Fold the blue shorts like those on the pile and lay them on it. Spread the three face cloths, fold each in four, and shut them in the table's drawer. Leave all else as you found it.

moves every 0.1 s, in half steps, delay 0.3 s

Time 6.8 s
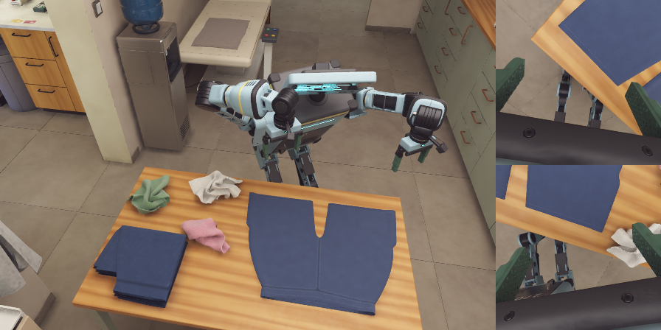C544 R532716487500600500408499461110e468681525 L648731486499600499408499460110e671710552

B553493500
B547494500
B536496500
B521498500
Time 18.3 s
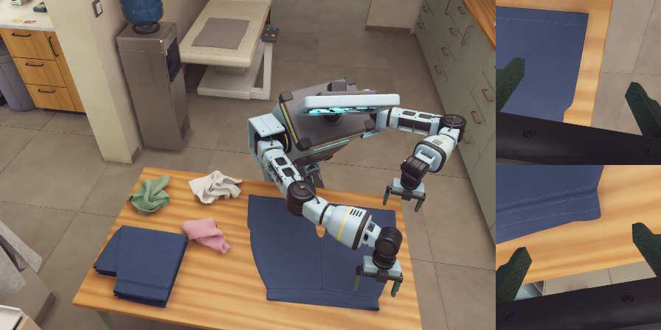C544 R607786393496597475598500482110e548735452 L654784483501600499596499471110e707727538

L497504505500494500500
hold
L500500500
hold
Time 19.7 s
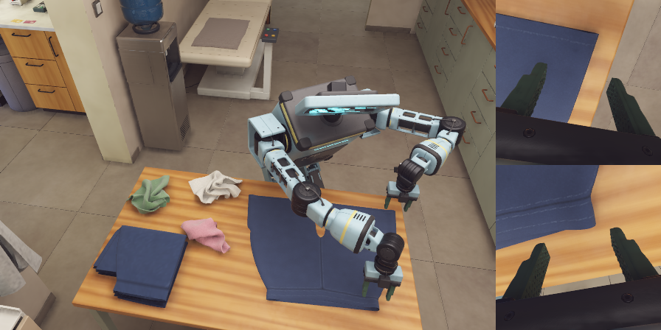C544 R610792391496597475598500482066e553739454 L653792487500600500598500481066e709732540

R501534498 L500538500
R500528500 L500530500
R500520500 L500522500
R500510500
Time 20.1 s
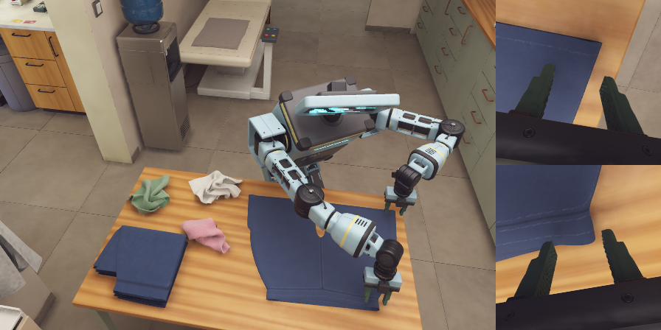C544 R611800390495597475598500482050e556743455 L653800488500600500598500481050e709735540

L500504500
hold
L500500500
hold
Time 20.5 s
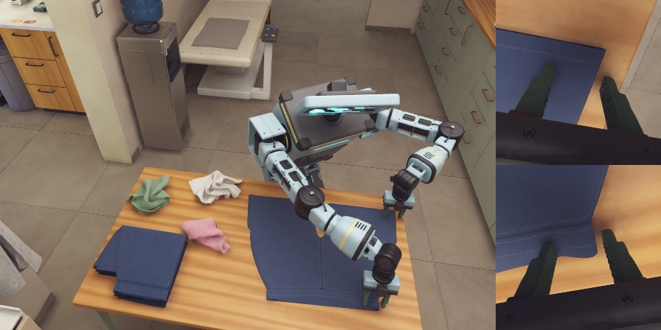C544 R611805390495597475598500482050e556745456 L653805488500600500598500481050e709737539

R500504500 L500502500
R500506500 L500506500
R500508500 L500508500
R500508500 L500508500
R500508500
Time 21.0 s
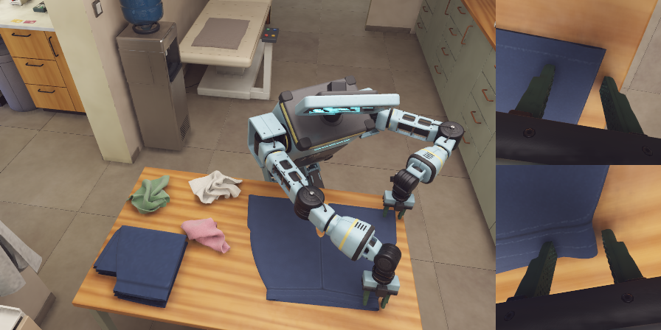C544 R611805390496597475598500482050e556745456 L653805488500600500598500481050e709738539

hold
hold
R497506501500500500495 L498506499500500500495
R496504500500500500489 L496504500500500500490
R496504500 L495504502
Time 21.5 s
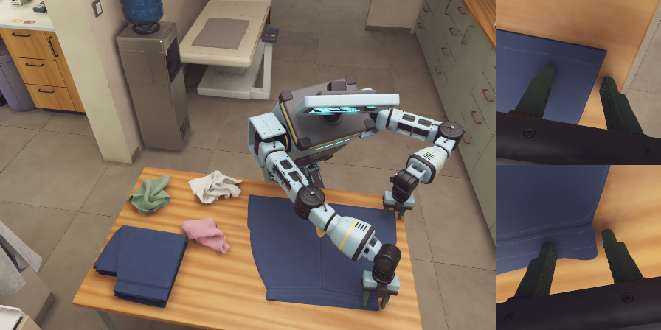C544 R611805390495597474598500482050e557746456 L653806488500600500598500481050e709738539

R496504500501500498495 L496504503501500498494
R495504502 L495504502
R496504500500500500495 L496504500501500498495
R494504499500500500500 L495504502
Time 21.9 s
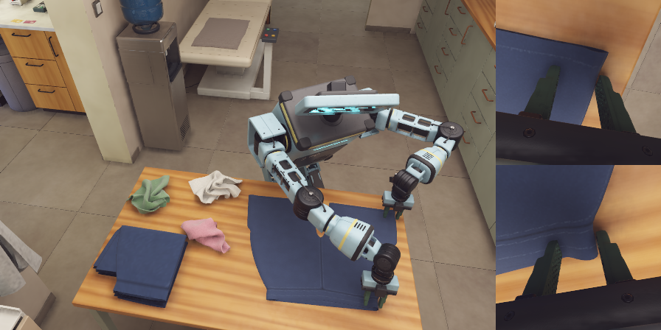C544 R610805391495597474598500483038e555746455 L652806488499600500598501481040e709738539

R494504499500500500494 L496504500500500500495
R493504501 L495504502
R495504502500500500495 L495504502500500500495
R494504499 L495504502
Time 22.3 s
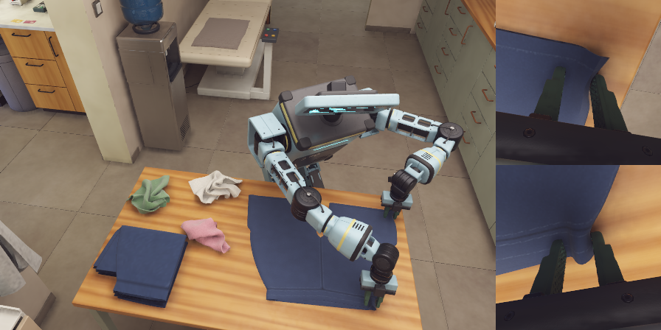C544 R609805391495597474598500483029e553745454 L651806488500600500598500481028e708738538

R494504499501500498495 L496504500500500500494
R493504501 L495504502
R495504502500500500493 L495506502501500498493
R493504501500500500493 L495506502501500498493
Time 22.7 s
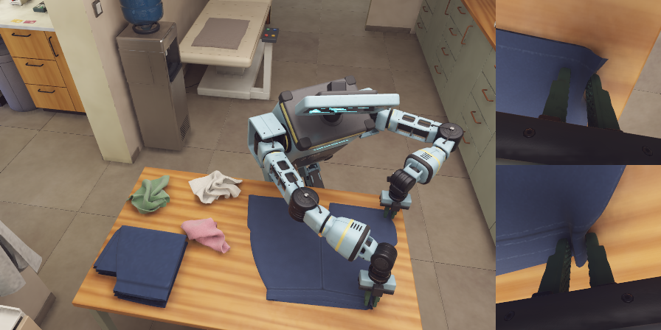C544 R608805391495597474598500482018e551745454 L650806488500600500598500481018e708738538

R494506499 L493506501
hold
hold
R497504501502500501490 L499506502502500501490
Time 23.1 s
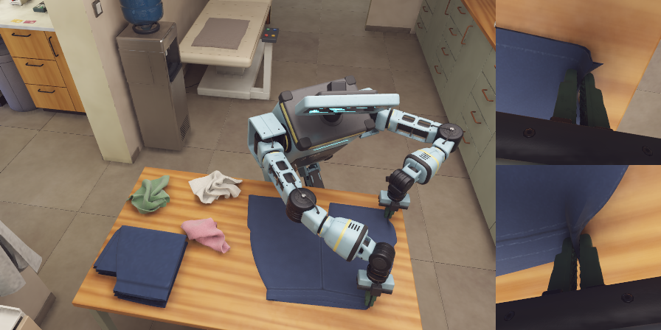C544 R607805391496597474598500483005e548745453 L649806489501600500598499481006e707738537

hold
R498506499
hold
L499506502500500500500
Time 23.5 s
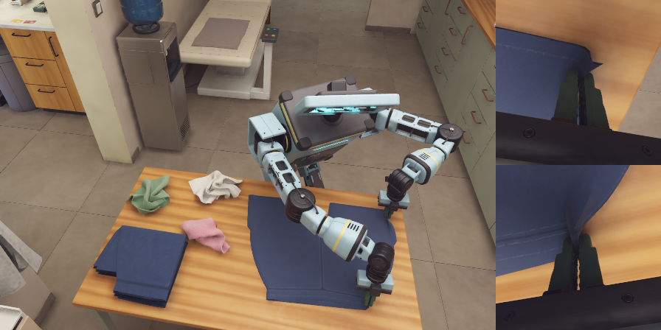C544 R606805392496597475598500483004e548745452 L648806489500600500598500481004e707738536

hold
R498504499 L499504502
R498498499 L497492501
R498488499 L496476500
R497478501 L491458500
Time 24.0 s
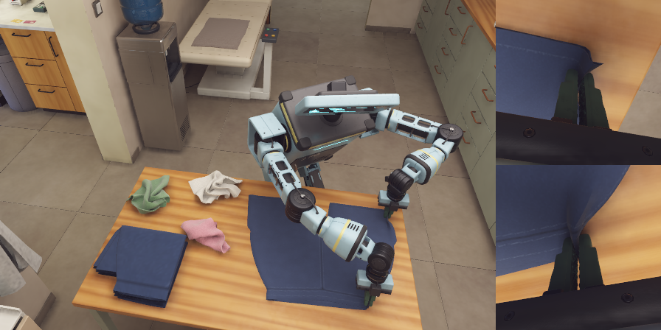C544 R606805392496597475598500483004e548745452 L648806489500600500598500481004e707738536

R497468501 L487446503
R497466501 L484442501
R496470503 L482444500e491464491
R496474503 L481448502
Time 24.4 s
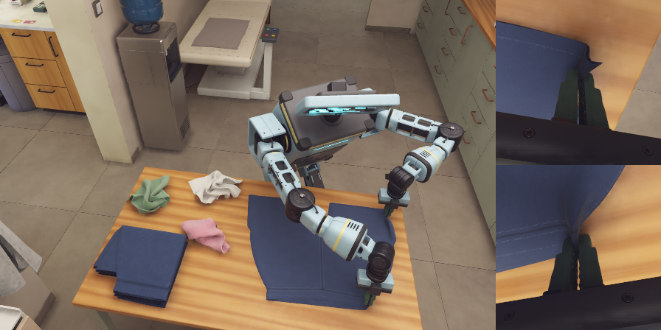C544 R606803392496597475598500483004e547744452 L647801489500600500598500481004e707736536

R496476500 L479448502
R496478500 L476452503
R495482502 L472454501
R492482503 L468456501
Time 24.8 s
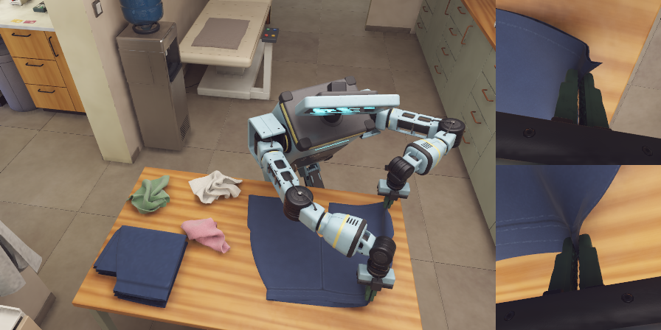C544 R605797392496597475598500483004e546741451 L644790489500600500598500481004e705729535

R490482502e488484496 L464456504
R493482501e489484499 L461458505
R490484502 L457458505
R490486502 L454462506
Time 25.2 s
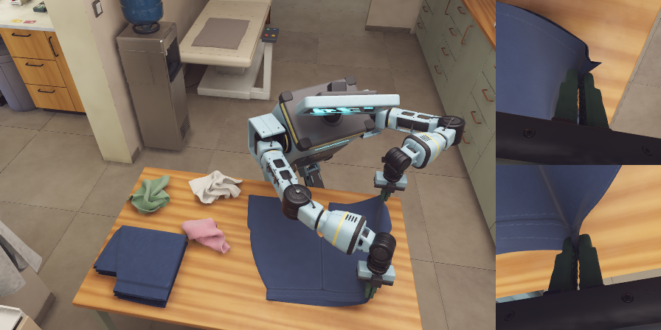C544 R604792392496597475598500483004e544738451 L638779489500600500598500481004e701723531

R488488501 L451462504
R488490501 L448464505
R487492503 L447468506e464468479
R490494502 L455476504
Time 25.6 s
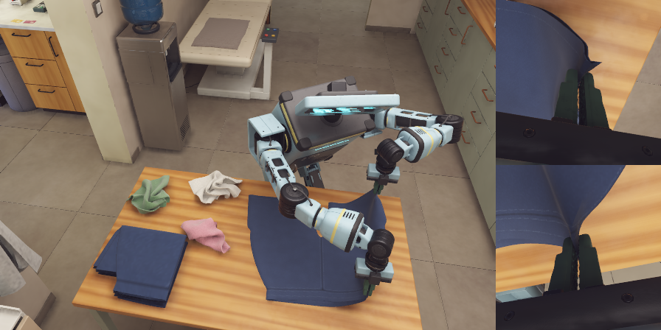C544 R602788393496597475598500483004e541736450 L628769491500600500598500481004e696718527

R493496501 L467482503
R496498500499500502500 L483492502
L496498500499500502500
hold
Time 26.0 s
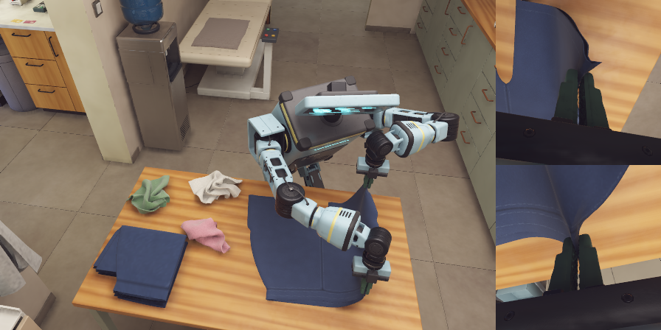C544 R599786393496597475598500482004e538734450 L617762491501600500598499481004e688711522

hold
hold
hold
hold
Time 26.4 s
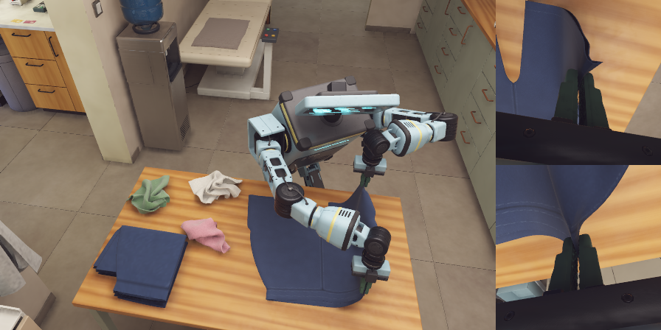C544 R599786393495597475598500482004e537734450 L615761492500600500598500481004e686711521

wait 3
B499499500
B497496501
B494491501
B490485501
B487481502
B485477503
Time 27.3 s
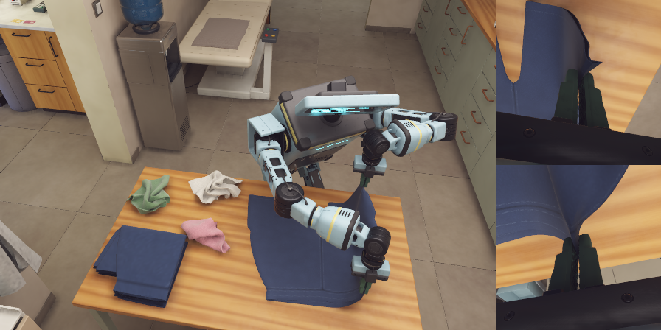C544 R598786393495597475598501483004e537734450 L615761492500600500598500481004e685711521

B483473503
B481470503
B479468504
B477466504
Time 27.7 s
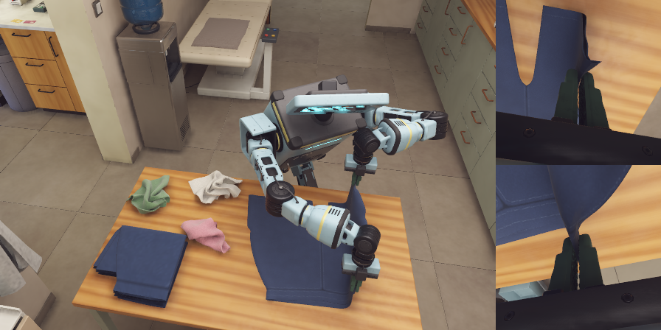C544 R590786395495597475599500483004e528734451 L606761494500600500598500482004e676711524

B476464504
B476463504
B476463504
B477464504
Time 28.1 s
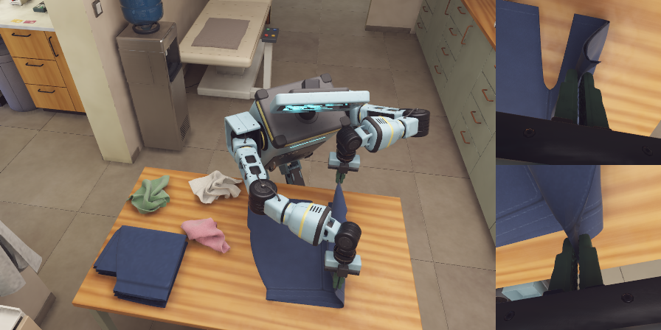C544 R575786398496597475599500484004e513734454 L590761497500600500598500483004e660711528

B478466504
B479468504
B480470503
B482472503
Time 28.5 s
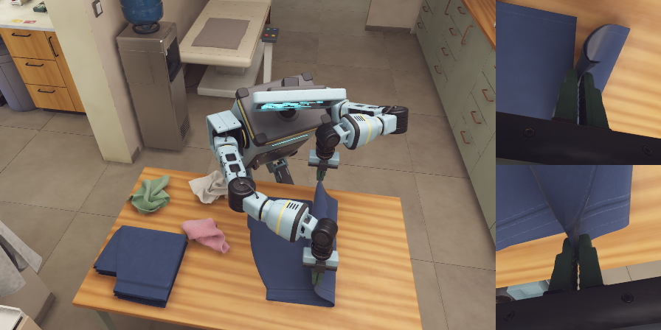C544 R558786401496597475599500485004e495734456 L572761501500600500599500484004e642711532

B484475503
B487480502
B490485501
B493489501
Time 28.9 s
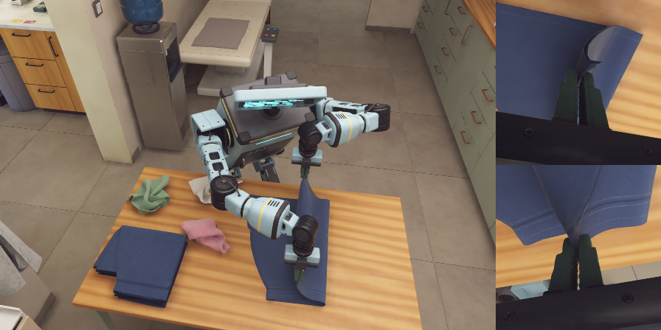C544 R544786404496597474599500486004e480734458 L556761503500600500599500485004e626711535

B496493501
hold
hold
hold
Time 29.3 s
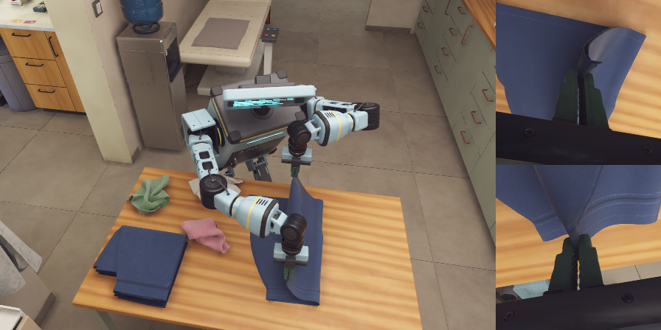C544 R536786405496597474599500487004e472734459 L548761505500600500599500485004e618711537

hold
hold
hold
hold
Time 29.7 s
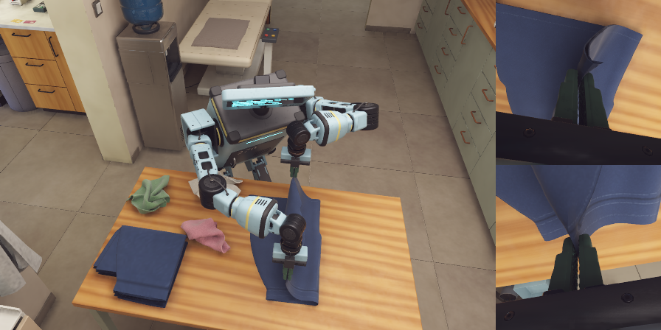C544 R536786405496597475599500487004e472734459 L548761505500600500599500485004e617711537

hold
hold
hold
hold
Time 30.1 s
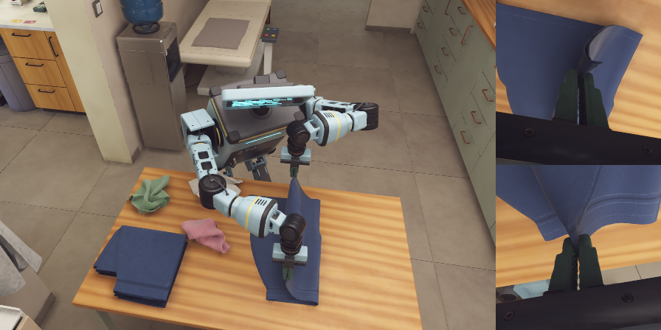C544 R536786405496597475599500487004e472734459 L548761505500600500599500485004e617711537

hold
Le499514493
Le505536487
Le499548479
Le498552479
Le497550480
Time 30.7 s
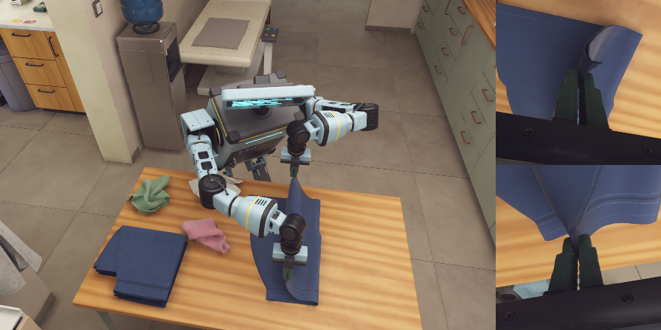C544 R536786405496597475599500487004e472734459 L548761505500600500599500485004e617712537

R498502499501500498500 L493506501
R496504500500500496500 L483512502499500497500e487496491
R491508500498500495500 L470518505500500496500
R492506498497500492500 L461522505498500495500
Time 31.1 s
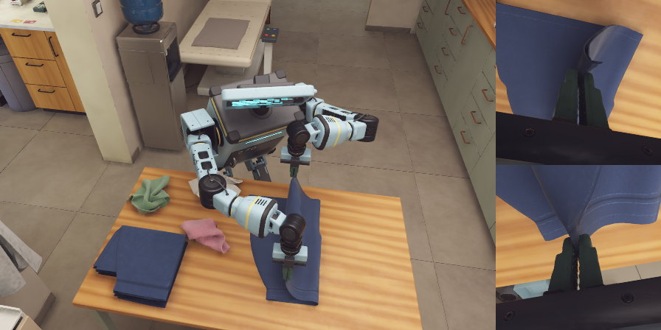C544 R536786405496597475599500487004e472734459 L548761505500600500599500485004e617723532

R493506496498500490500 L460528504498500495500
R492512498498500490500 L460532504500500496500
R490512497499502488500 L461530502500500496500
R490512497499502488500 L462532503499500493500
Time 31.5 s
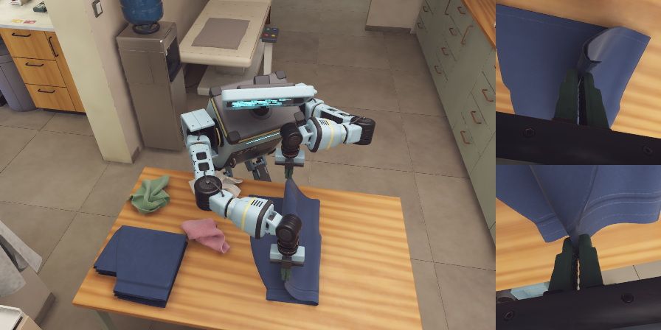C544 R535787405501596474599496487004e467735458 L542765505502600499599498485004e612723529

R492510498498500490500 L464532504499500493500
R492512498498500490500 L466534505498500495500
R493512496498500490500 L467534503498498495500
R493512496498500490500 L467534503498498495500
